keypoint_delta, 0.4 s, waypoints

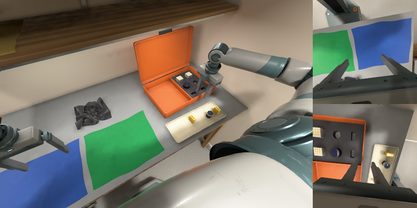R 273 572 529, 0 100 2, 49 1 -87, 50. L -418 514 138, 0 100 0, -88 0 -47, 128. Base. Head -28 52. Camera 1473, 0 79 61, 100 0 0

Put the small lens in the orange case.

R543516400498501497498500497 L500500500 B500500500
